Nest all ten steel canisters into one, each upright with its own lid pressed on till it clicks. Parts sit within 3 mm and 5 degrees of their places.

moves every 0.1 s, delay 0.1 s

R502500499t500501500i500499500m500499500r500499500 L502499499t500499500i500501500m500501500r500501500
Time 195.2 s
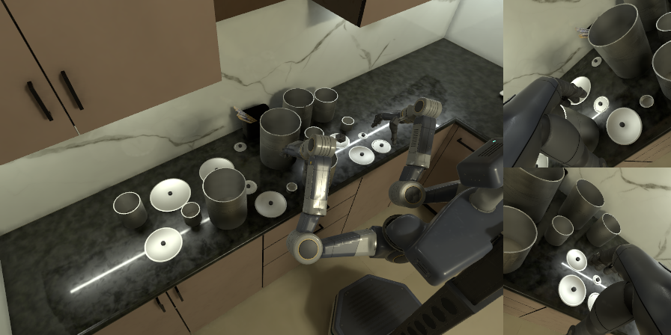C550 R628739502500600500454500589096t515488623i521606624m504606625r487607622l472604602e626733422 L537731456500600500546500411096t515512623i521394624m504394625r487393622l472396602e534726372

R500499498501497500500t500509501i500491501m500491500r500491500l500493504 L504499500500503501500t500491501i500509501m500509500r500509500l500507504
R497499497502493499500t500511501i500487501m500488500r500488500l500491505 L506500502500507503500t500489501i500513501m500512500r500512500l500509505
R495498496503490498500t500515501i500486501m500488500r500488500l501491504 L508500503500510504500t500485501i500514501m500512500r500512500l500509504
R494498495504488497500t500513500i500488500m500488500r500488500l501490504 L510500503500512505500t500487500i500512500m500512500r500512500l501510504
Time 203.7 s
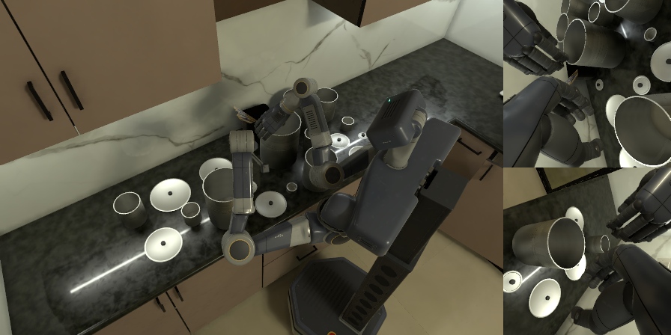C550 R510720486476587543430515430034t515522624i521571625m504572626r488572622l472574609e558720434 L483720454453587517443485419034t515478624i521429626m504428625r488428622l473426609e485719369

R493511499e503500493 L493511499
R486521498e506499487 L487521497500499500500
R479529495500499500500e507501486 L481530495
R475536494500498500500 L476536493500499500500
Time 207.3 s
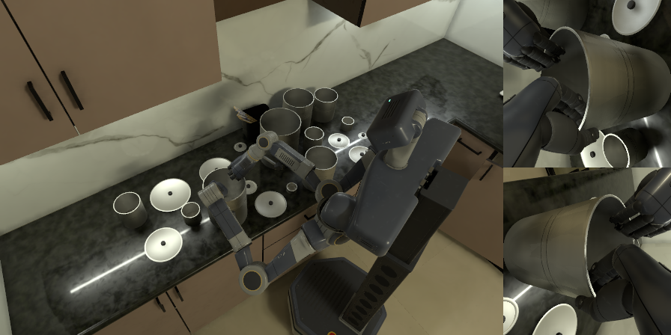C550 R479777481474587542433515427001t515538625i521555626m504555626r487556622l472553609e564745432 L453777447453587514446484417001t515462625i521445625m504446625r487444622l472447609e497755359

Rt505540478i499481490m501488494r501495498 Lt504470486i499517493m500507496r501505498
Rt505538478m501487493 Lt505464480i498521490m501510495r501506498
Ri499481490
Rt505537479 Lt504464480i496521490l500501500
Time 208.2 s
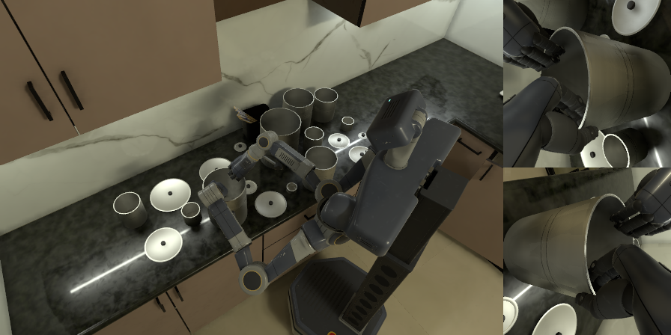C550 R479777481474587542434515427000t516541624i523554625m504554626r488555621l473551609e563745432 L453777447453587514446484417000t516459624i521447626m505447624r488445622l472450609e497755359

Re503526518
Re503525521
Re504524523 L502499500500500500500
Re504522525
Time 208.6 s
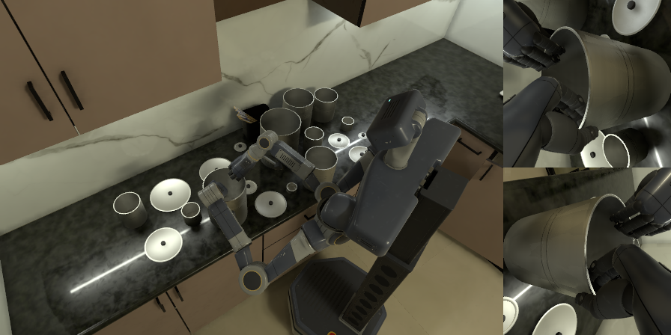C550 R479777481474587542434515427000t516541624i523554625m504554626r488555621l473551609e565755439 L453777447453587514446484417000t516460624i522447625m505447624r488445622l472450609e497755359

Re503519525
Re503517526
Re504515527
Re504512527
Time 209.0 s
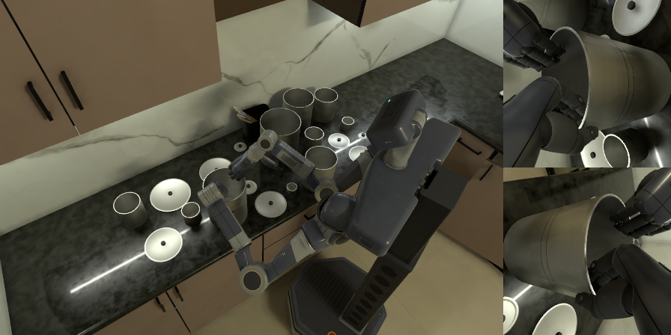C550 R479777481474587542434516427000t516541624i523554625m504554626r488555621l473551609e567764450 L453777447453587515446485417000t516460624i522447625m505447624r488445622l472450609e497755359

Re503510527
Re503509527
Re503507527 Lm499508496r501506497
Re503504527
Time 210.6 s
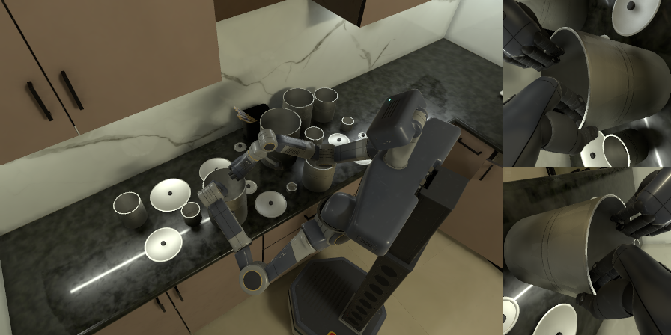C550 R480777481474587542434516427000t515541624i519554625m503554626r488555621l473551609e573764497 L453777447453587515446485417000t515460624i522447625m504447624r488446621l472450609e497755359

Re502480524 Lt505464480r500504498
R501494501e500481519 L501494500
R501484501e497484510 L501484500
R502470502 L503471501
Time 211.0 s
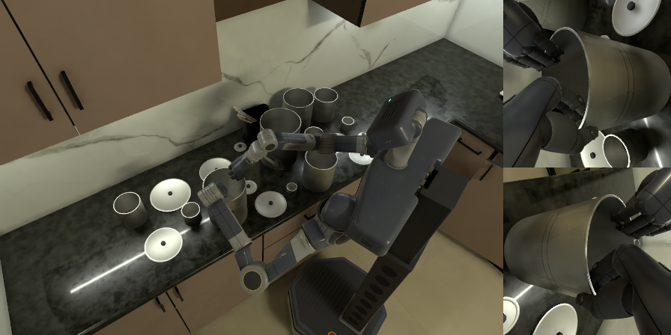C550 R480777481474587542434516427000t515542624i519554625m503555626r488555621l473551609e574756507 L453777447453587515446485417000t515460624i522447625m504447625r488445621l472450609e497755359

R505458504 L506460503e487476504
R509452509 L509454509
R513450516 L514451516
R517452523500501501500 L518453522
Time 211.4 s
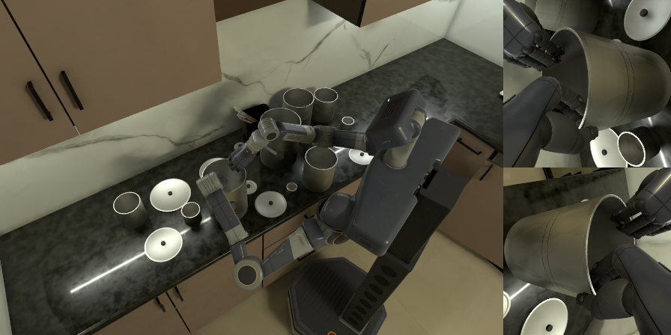C550 R481762483474587542434516427000t515542624i519554625m503555626r488555621l473551609e571749510 L455762449453587515446485417000t515459624i522447625m504447625r488445621l472450609e492746361

R520455527t503537480m502485492r500495498 L521456526501500501500e486471521
R522457528 L522458528e488471522
R523458527501500501500 L523459528e489470527
R523459528m497488493 L523460528500499501500e491469530
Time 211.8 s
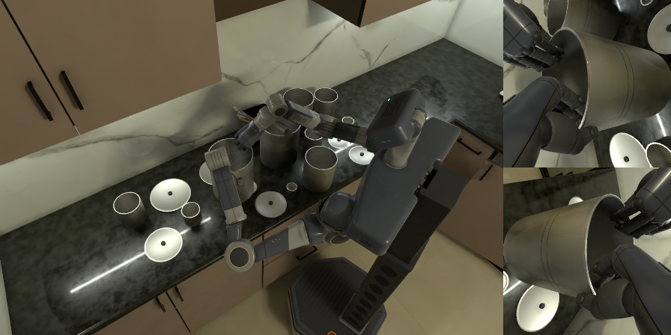C550 R489743494473587542433515427000t515541624i519554625m508554626r487556622l473551609e573740516 L463742460453587515446485417000t516459624i522447625m504447625r488445621l472450609e486733370

R523459528 L523459528e494470529
R524461530501501501500e504486507 L524461529501500501500e497469532
R525464532e512479515 L525464532501500501500e499470533
R526468534 L526467534e503471536
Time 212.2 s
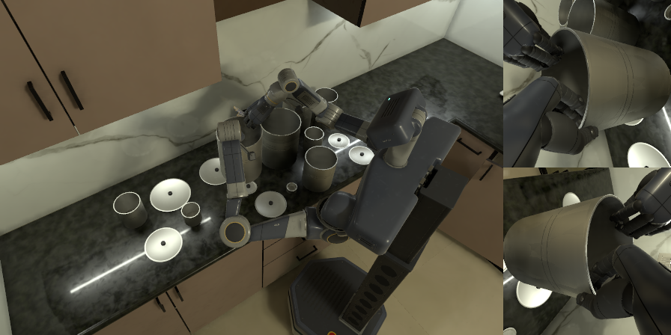C550 R498725507472586543433515427000t515541625i519554625m506554625r487556622l473551609e576732522 L472725473452586516446485417000t516459624i522447625m504447625r488445621l472450609e483719383

R529469537 L529470536501500502500e505475537
R530475538500500501500 L530475538e508478538
R531479539e528485517 L531479539t505465480i497522489e512478540
R532485540501501501500e532487519 L531485540e515482540
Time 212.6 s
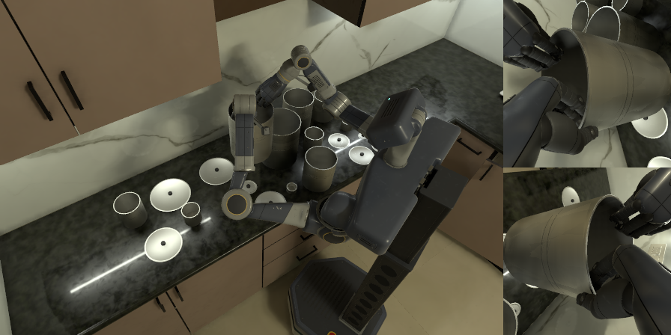C550 R510712524471585543433515427000t515541625i519554625m506554625r487556622l473551609e585724530 L484712490451585516446485417000t516459624i522447625m504447625r488445621l472450609e485707400

R532487541e535486517 L532488541501499501500e517484539
R532491541e532491514 L532492540e519487539
R532495541e527497510 L532495540501500501500e522490539
R532498540e529497509 L531498540e525493539
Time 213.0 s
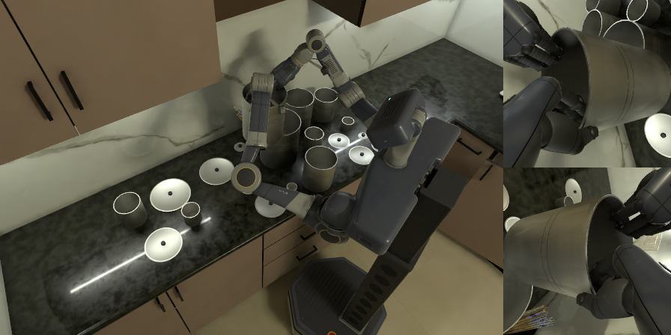C550 R523708542471585544433515427000t515541625i519554625m506554625r487556622l473551609e599719537 L497708509450585516447485417000t516459624i522447625m504447625r488445621l472450609e493700417

R531501539501501501500e531496508 L531502540501500501500e527494537
R528502536 L528504536
R524503529 L524504529
R517503520 L517504520
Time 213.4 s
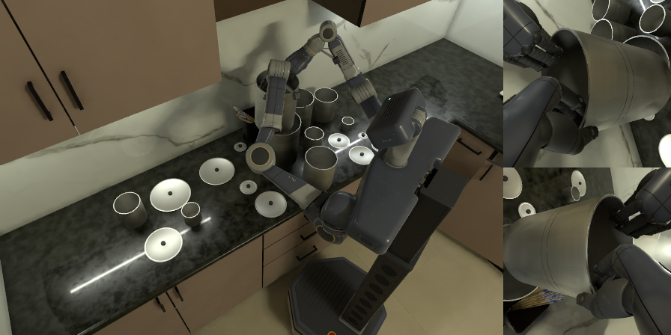C550 R537709561470584544433514428000t515541625i519554625m506554625r487556622l473551609e612718541 L511708527450585517446485417000t516459624i522447625m504447625r488445621l472450609e504697433

R510502512 L510503512
R506500505 L505501505501500501500
L502499500
hold
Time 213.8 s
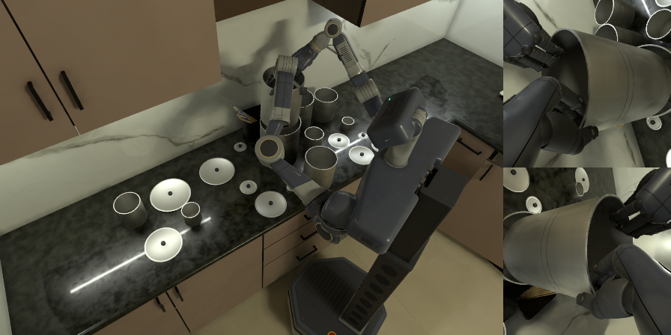C550 R542710568470584545433514428000t515541625i519554625m506554625r487556622l473551609e615718541 L516710535449584517446485417000t516459624i522447625m504447625r488445621l472450609e510697439

hold
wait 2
L500499497500499500500
R499497496 L500498496i497523488m501509495
R499497495m499487493r501494497 L499498495
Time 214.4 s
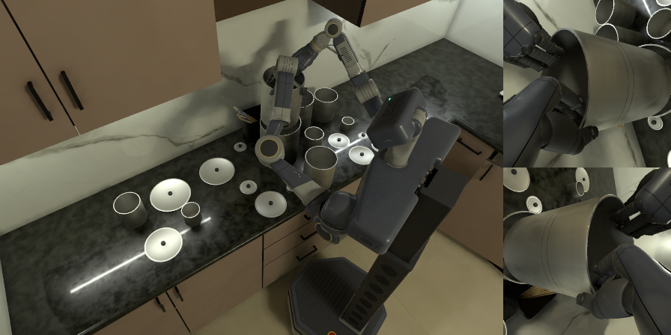C550 R542710569470584545432515428000t515541625i519554625m506554625r487556622l473551609e615719541 L516710535449584517447485417000t516459624i522447625m504447625r488445621l472450609e510697439

hold
hold
hold
hold
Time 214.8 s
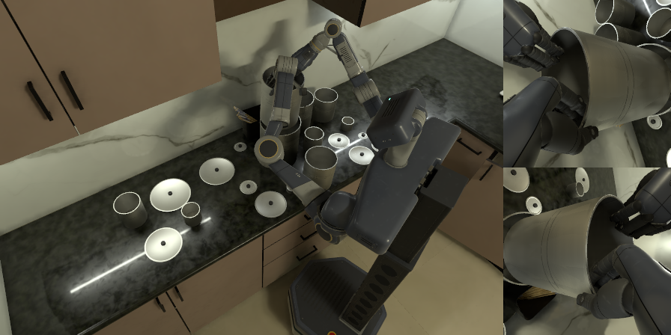C550 R542710568470584545433515428000t514541625i519554625m503554625r487555621l473551609e615718541 L516710534449584517447485417000t516459624i522447625m504447625r488445621l472450609e510697439

R504504495m502488494r501495498 L505505495
R507511493 L508512492
R506516494e509515501 L506517494
R503518497t504537479m500487493e508515500 L502519497e494508497
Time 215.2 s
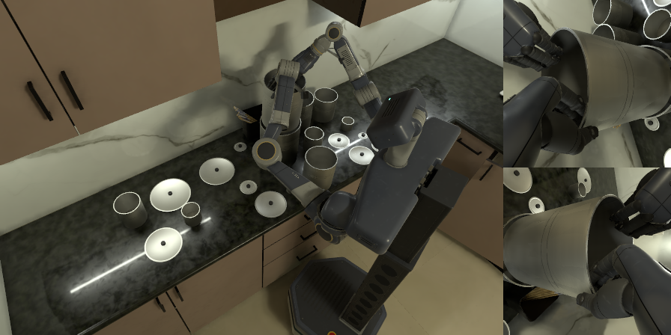C550 R544714567470584545433515428000t515541625i519554625m505554625r488556621l473551609e616722541 L518714533449584517447485417000t516459624i522447625m504447624r488445621l472450609e508699438

R499519499e502516499 L500519498
R498521499499500499500e500514499 L498521499499500499500
R497527500498500498500e501516498 L496528500498500498500
R497534501498501498500e500521497 L496534501498499498500
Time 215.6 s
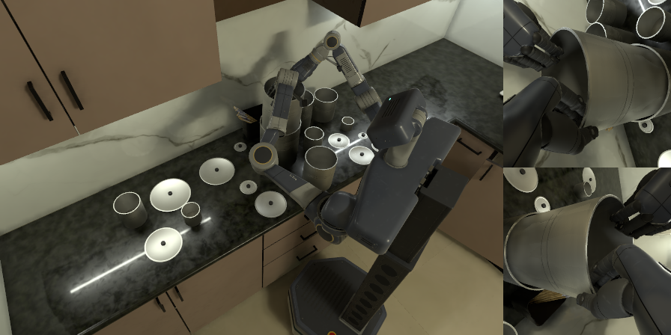C550 R543724567471585544433515427000t514541625i519554625m504554625r488556621l473551609e619729541 L517724533450585516446485417000t516459624i522447625m504447624r488445621l472450609e505703437

R497538500e504524496 L498538500499499498500
R499540499500500499500 L499540499
R500540498 L500540498r500503499
R501539498 L500540497500500500500
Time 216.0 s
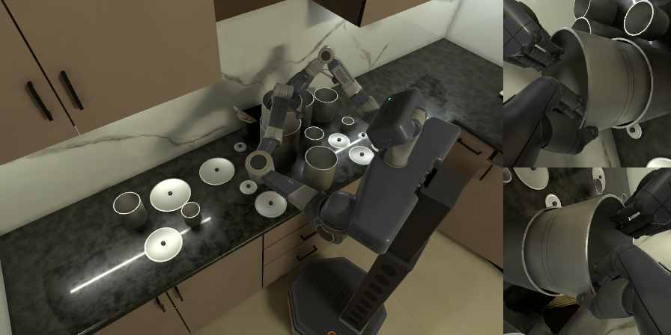C550 R542743568473587542433515427000t514541625i519554625m504554625r488556621l473551609e621739539 L516742534452586515447485417000t516460624i522447625m504447624r488445621l472450609e502713436

R503535500 L499536495
R504529502500501500500 L497530493
R505520504 L495521491e495510494
R507512506 L494513491t504466481i498525487m501510495r501505498e495505493
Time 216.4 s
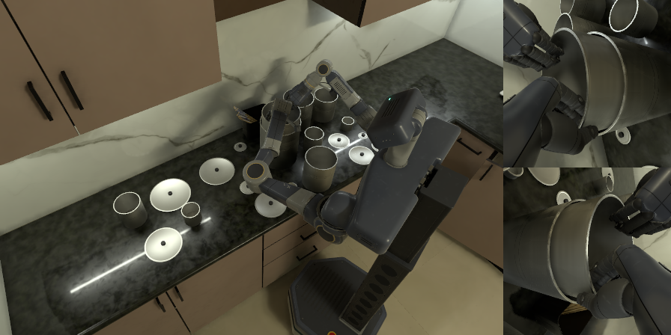C550 R542758568473587542434515426000t514542624i519555625m504556626r487557622l473551609e624751536 L516758534453587516446485417000t516458623i522446626m504446625r487445622l472450609e500723434

R507505506t504534481i500479490 L493506491
Lt505467481i498523489
Rt506536479i500479490m501485493r501494498
hold
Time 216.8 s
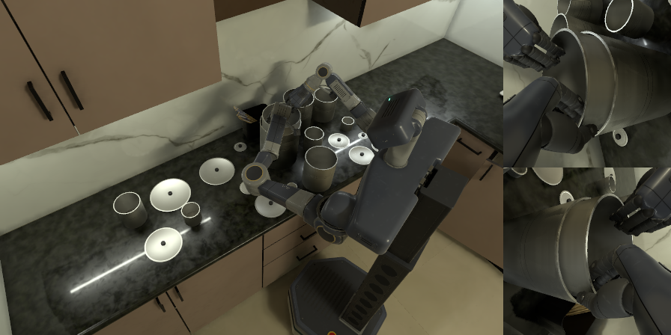C550 R542761568472587541434514426000t516543624i523556626m504557626r488558622l473551609e624753534 L516760533453587517445486418000t516456623i521444626m504444625r487443622l472450609e499725432

R507499506501502499500t503528485i498484493m501489495r500496498 L491500493t503475487i499519492m500509496r501505498
R510499510t501509497i501493498m501495499r500498499 L488500489t501491497i499507498m500503499r500502499
R513498514t500498501i503499500m501499500r500499500l500501500 L486499484t500501500i499500500m500500499r500499500l500499500
R513498515t500494501i501498499m500499499r500499499l500503500 L485500484t499505501i499501499m500501499r500501499l500497500
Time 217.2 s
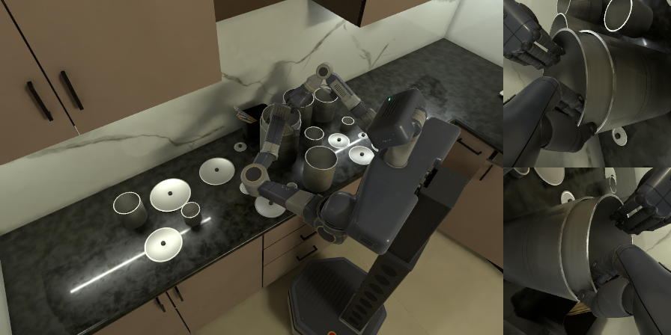C550 R543761569472587541435514425000t516548623i521562627m504562628r487563623l473551609e625753534 L515761532453587517444486418000t516452622i522438628m504439627r487438624l472450609e498725432

R513499514t499491501i501496498m500497497r500498498l500504500 L484502485t499509502i499504498m500504497r501503498l500496500
R512501513t500492500i501494497m500496497r501497498l500505500 L486503487t500508501i499507497m501506496r501506497l500495500
R511503512t500485500i500500497m500501497r501499496l500515500 L486505489t500514501i499503497m501500497r501500498l500488500
R509505510i499496496m500498496r501498496 L487507490t500513501i500505497m501504496r501503497l500488500
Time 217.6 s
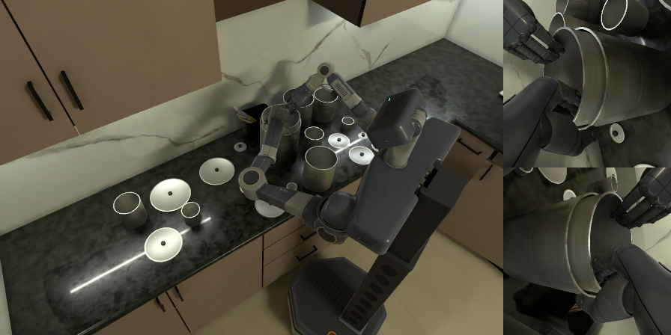C550 R545762572472587541435514425021t515539624i523575628m504574630r487575625l473555609e625753535 L514762529453587517444486418020t516461623i520425628m504427629r487425625l472445609e497726429

R508506508t500489501i498491496m500494495r500494496 L489508491i501510495m500508495r501506497
R506505505i498487497m500488494r500490497l500505500 L492506494t499505501i500516495m500512495r501511497l501492500
R505504504i498484497m500485494r500488497l500503500 L493505495i500518495m500514495r500514496
Ri499483497m500484495r500487497 Li500519495m500515495r500516495
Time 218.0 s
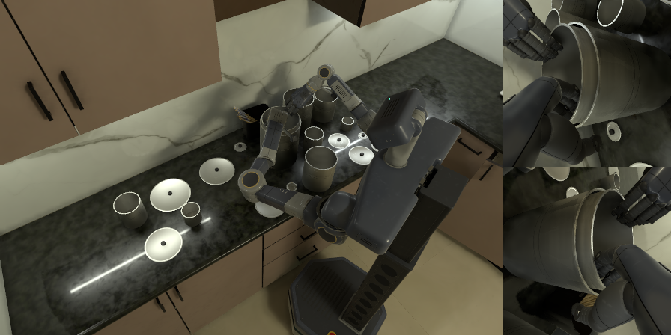C550 R546765573472587541435514426037t515526625i521579625m504578626r488579622l473568609e626754534 L513765529453587517445486418034t515473624i521423625m504424626r488423623l472432609e496728428

Ri499482497m500483495r500487497 Lt500501500i500520496m500515496r500516495l500499500
Ri500482497m500483495r500487498 Li500520496m500515496r501516496
Ri500481497m500482495r500486498 Li499521496m500514496r501516496
Ri500480497m500481495r501485498 L490500492i499521495m500514496
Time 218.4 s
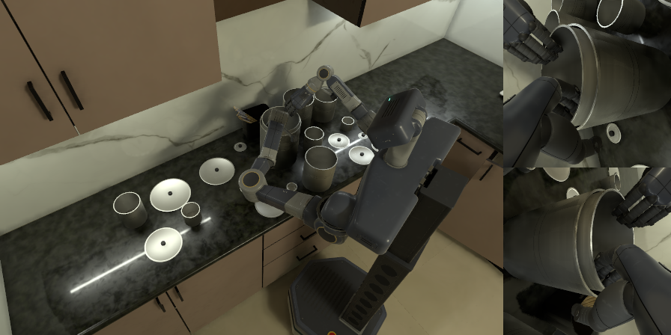C550 R545766572472587541435514425034t515526625i521575625m504575625r487576621l473570609e626755534 L514765530453587517444486418031t515474625i522427625m504429625r487428621l473430609e497728428

Ri500480496m501481495r501485498 Li499521495m500514496r501515496
Ri500480496m501481495r501485497 Li499522495r501515497
R509499509i500480495m501481494 Lm500514497r501515497
R508507510501504500500i499480495r501486497 L486507492i499522495r501515497
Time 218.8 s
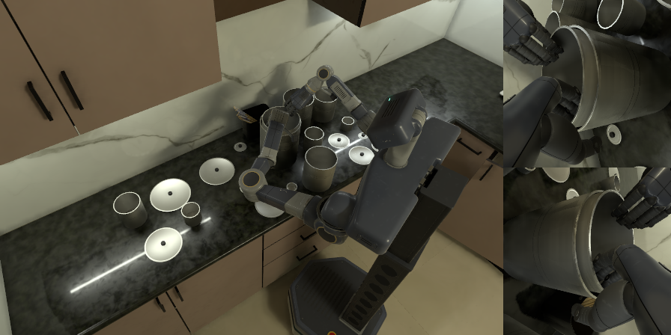C550 R545766571472587541436514425031t515526625i521572626m504572626r487573622l473570609e626755533 L514765530453587517444486418029t515474625i521429626m504430625r488429621l473430609e497728429

R506516512500504500500i499480495m500481493r501486497 L484516493498497502500i500523494r501516496
R506520512e504505497 L484521493497497502500i500523493e499506497
R508519512e505504497 L485521492i500524493e498506496
R510515511i500481495m501482493 L486516491i499524492m500513495
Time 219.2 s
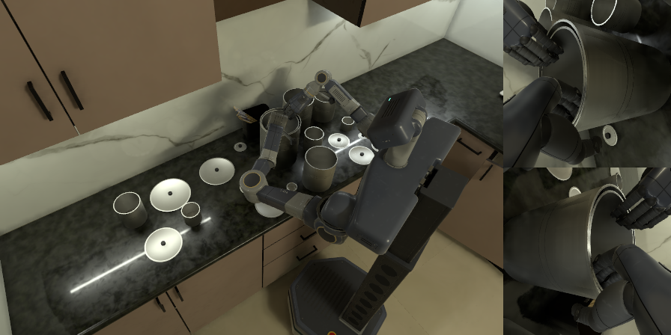C550 R543773572471587540435513425029t515526625i521570626m504570625r488571622l473570609e626758532 L513772531453587516444485419028t515474625i521430626m504431626r488431622l473430609e497730429

R510509510 L487511490r500515495
R508503508m501482493 L488505492i499524492
R506503507i499481494 L491504495i499524492
R504503505 L492503499i499523492
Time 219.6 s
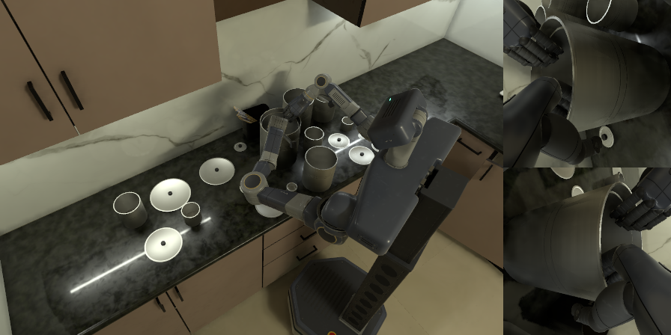C550 R543776571470587540435512425027t515526625i521568625m504568625r488569621l473570609e626760531 L514776531453587516444485418025t515474625i522433626m504434625r487433621l473430609e498733429

R503502503501503499500i499484495r500491498 L494502500m500508497r501511496
R504501504i500487496m500488495r500494498 L494501497i499518493r501508497
Ri500490497m500491496r500497499 L494500495i499515494m500502499r501505498
Ri500492498m500492497r500499500 Li499513495m501500500r501503499
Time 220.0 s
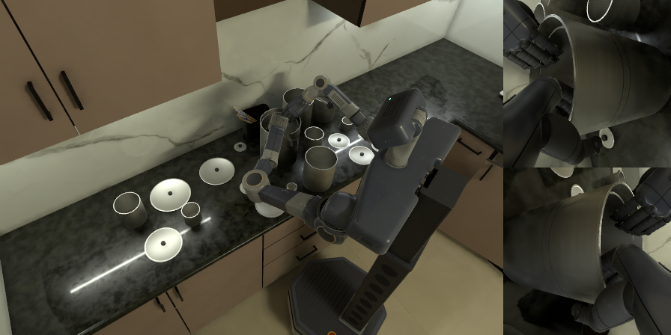C550 R542777570471587541434513426021t515526625i521562624m504563623r488564620l473570609e626761530 L514776533452587515445484418019t515474625i521439624m503440623r488439619l473430609e499733431

Ri500494498m501494497r500501500 Li499512495m501498500r501501500
Ri500495499m501495498r500502501 Li499510496m501497501r500499500l500499500
Ri500496499m500496498r500503501 Li499509496m500496501r500498500
R505501506i500497499m500497498r501503501 L495500496i500509497m500495502r500498501
Ri500497499m500497499r501503501 L495500497i500509497m500495501r500498501
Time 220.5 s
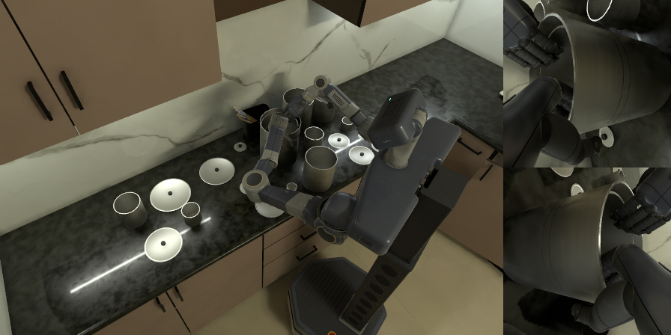C550 R542776571471587541434513426023t515526625i521565624m504564624r487567621l473570609e626761530 L514776533452587515446484418022t515474625i520437624m505436624r488436620l473430609e499733431

R504501505i500497499m500497499r500503500 L495500498i500508498m500497501r500498501
Ri500497499m500497499r500503500 Li500508498r500497501
R503501504i500497500 Li500507498
R501501501m500497500r499500500 L499500498i500506498r500498500
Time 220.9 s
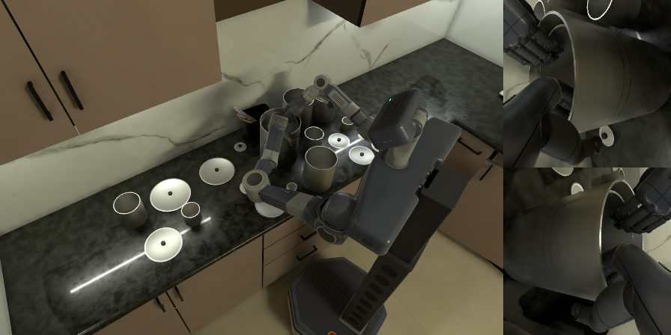C550 R543777571471587541434513426026t515526625i521568625m504567624r488571621l473570609e626760530 L513776533452586515446484417025t515474625i521436624m504432625r488433621l473429609e499733431

R499501497500500500500i499497500m500497500r500497500 L501500500500500500500
R497500495 L503499501i500505499
R497497495500499500500i499500500m500500501r500498500 L504497501500501500500i500503499
R498491495i500502500 L503490500i500499500
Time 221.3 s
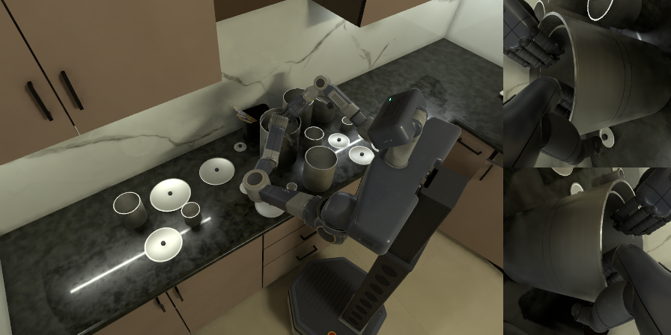C550 R542777571471587541434513426025t515526625i520566625m504566624r488569621l473570609e626761530 L514776534452587515446484417023t515474625i521439624m504432625r488431621l473429609e500733432

R499483496m500502501 L501483498i500494501
R500473497m500502500 L501474498i500493502
R500466498 L500466498i500494502e500480504
R500466499m500501500 L500466498
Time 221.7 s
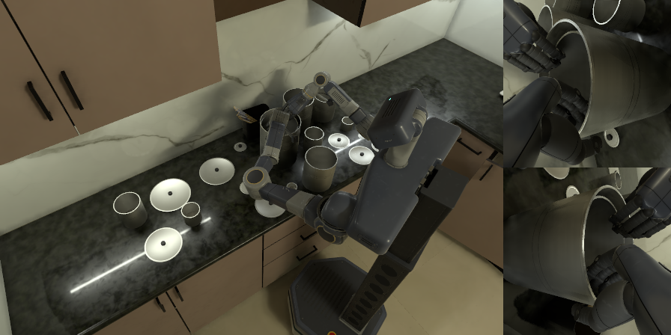C550 R541770570471587541434513426026t515526625i520568625m504567625r487569621l473570609e625758532 L515769534452586515445484418025t515474625i521435624m504432625r488431621l473429609e500730433

R501469499 L500469498
R500476498e497483508 L501477499
R500485498 L501485499
R500492499 L500492498
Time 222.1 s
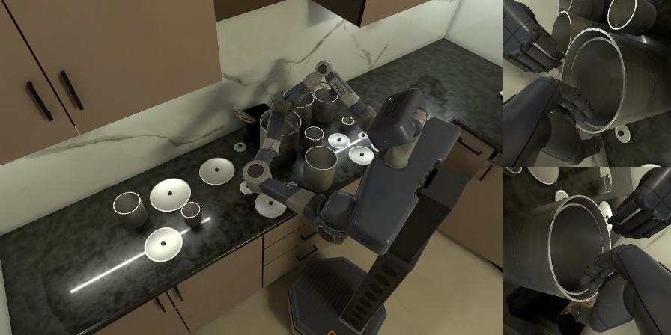C550 R541757570471587541434513426027t515526625i520568625m504568625r487569621l473570609e623750536 L515756534452587515445484418027t515474625i521432625m504432625r488431621l473429609e500722434

hold
hold
hold
hold
R501511497 L501511497
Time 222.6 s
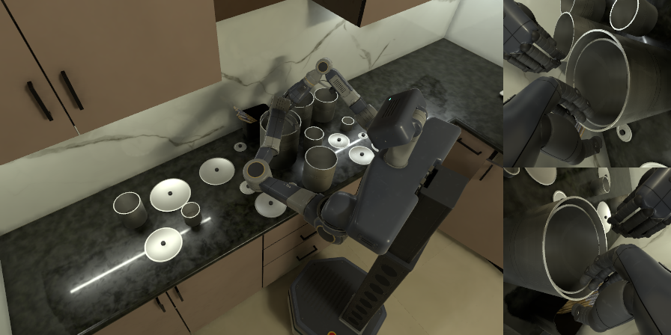C550 R541755570471587541434513426027t515526625i520568625m504568625r487569621l473570609e623749536 L514755534452587515445484418027t515474625i521432625m504432625r488431621l473429609e500721434

R501524496 L501524496
R501534497 L500534497e498516496
R500537498 L500538498
R500530498 L500530498
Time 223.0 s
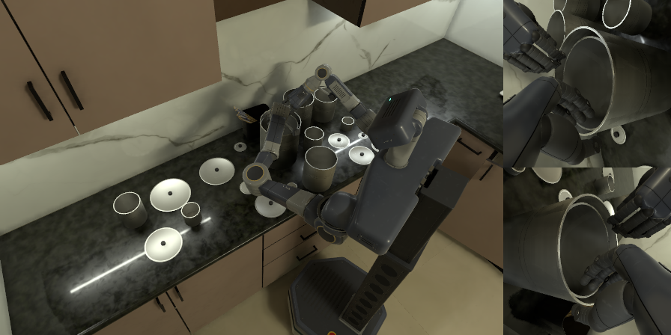C550 R541765569471587541434513426027t515526625i520568625m504568625r487569621l473570609e624755533 L515764533452587515445484418027t515474625i521432625m504432625r488431621l473429609e500726433

R501519499 L500519497
R505509502 L497509493
R507502506 L495502490
R505498505 L495499491
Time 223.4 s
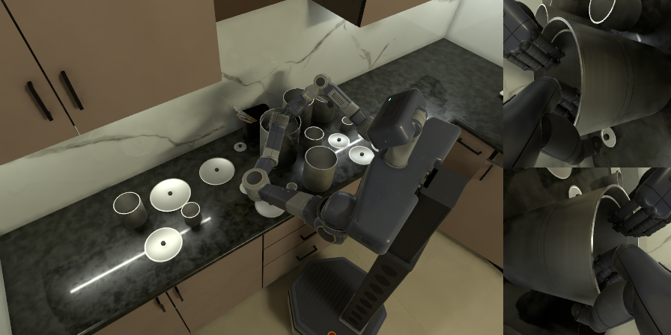C550 R542775570471587541434513426027t515526625i520568625m504568625r487569621l473570609e626760530 L514774532452586515445484418027t515474625i521432625m504432625r488431621l473429609e499732431

R503498503 L496499494
Ri501498500r500498500
Li500505499r500503500
R502499501i501496500m500497500 Li500506499m499503500
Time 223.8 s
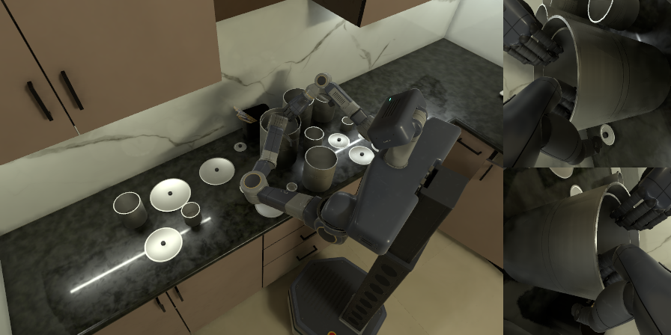C550 R543775571470587540435512425030t515526625i521571626m504570626r487571622l473570609e626760531 L513774531452587516445485418030t515474625i521428626m504430626r488429622l473429609e498732429

Ri500495500r500496499
Rm500496499r500495499 Li500507499r500504500
R503499501i499494500 L499500496i500508498m500504499
R505500501i500494499m500495499 L500500496r500504499
Rm500495499r501495499 L500500496i500509498r500504499
R505499501i500493498m500495498r501494499 L500500496i500509498
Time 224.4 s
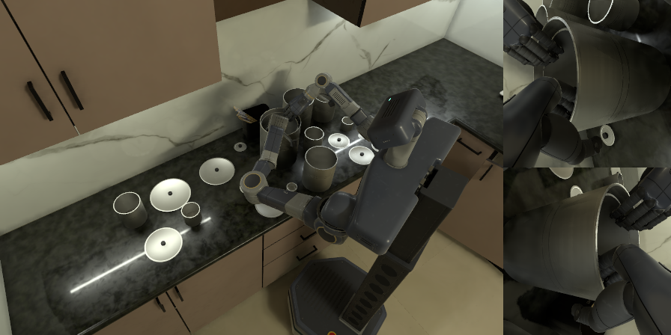C550 R543775571470587540435512425029t515526625i521570626m504570626r487570622l473570609e626760531 L514774531453587516445485418028t515474625i521429626m503431626r488431622l473429609e498732429

Rm500495498 Lm501503499r500504499
L499500497i500509498
R503499500 L500500498i500510498
R501499498i500494498r500495499 L501499499m500503499
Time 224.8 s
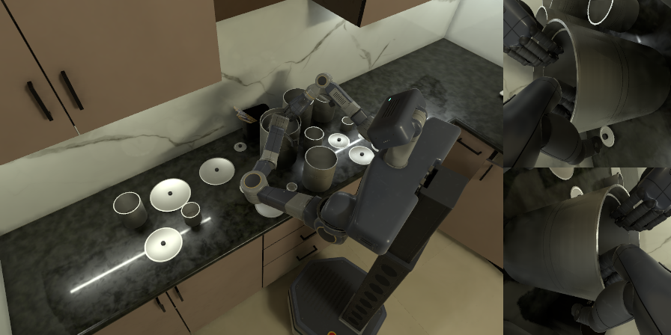C550 R544775571470587540435512425028t515526625i521569626m504568625r488569622l473570609e626760530 L515774531453587516445485418028t515474625i521431626m504432625r487432622l473429609e498732430

R500498497r500495499 L501498500500500500500m500503499r500503499
R500495497500500500500 L501495500m500502499
R501484498r500497499 L501485499i499507498m500499500r500501499
R501473499r500498499 L500474498i499505498m500497501r500498500e500486503
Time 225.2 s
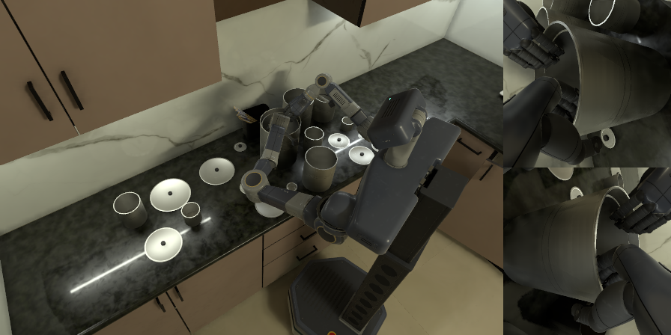C550 R544774570470587540435512425025t515526625i521566624m504565624r488566621l473570609e626760530 L515773532453587516445485418024t515474625i521435625m504435624r487435621l473429609e499732431

R501463499i499498500r500501500 L500464498r500497501e500478504
R501458498m500501501r500504501e495475513 L500459497i500503499
R500466497i500502501m500503501e496478511 L501466498i500495502
R499478498i500504501 L500478499i500494502
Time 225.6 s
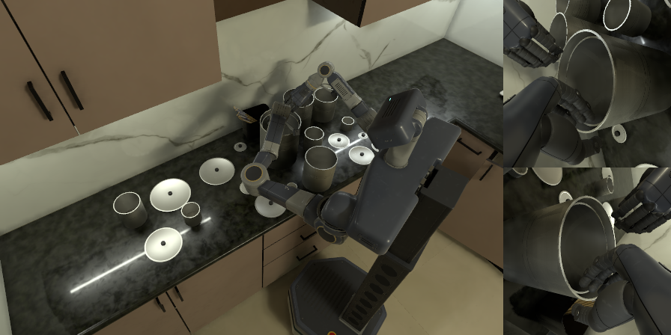C550 R544758570470587540435513425024t515526625i520564624m504565625r488567621l473570609e625753535 L515757531452586516445485418023t515474625i521439623m504432625r487432621l473429609e498724432

R499489499 L500490499i500494502
Rm500501500 L500497499
hold
hold
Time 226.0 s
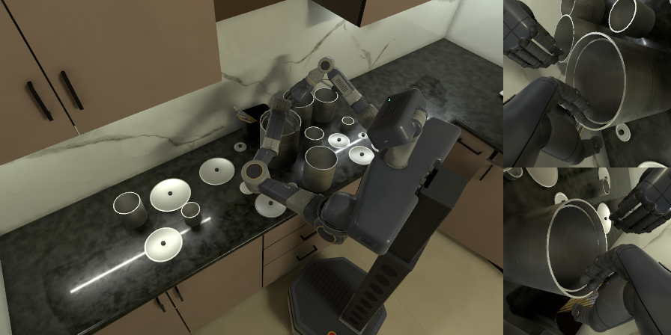C550 R544754570470587540435512425027t515526625i521568625m504568625r488568622l473570609e624749536 L515754532453587516445485418027t515474625i521432626m504432625r487432622l473429609e499721432

R495499490506503497500t500496500i500504500m500504500r500504500l500504500 L507500506497495504500t500503500i500497500m500497500r500497500l500497500
R489498483511506494500 L512501513495491508500t500504500i500496500m500496500r500496500
R492498487508504496500 L510500510497493506500l500497500
hold
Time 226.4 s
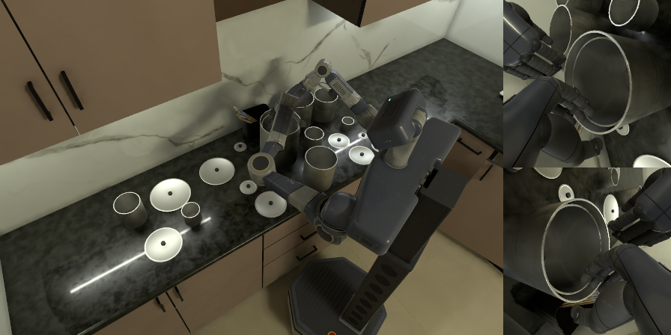C550 R541754566477584550432523430033t515523625i521571625m504571625r488571622l473573609e623749536 L518754535446584507453477415032t515477625i521429626m504429625r487429622l473427609e504718438

hold
L499499498500500500500
hold
hold
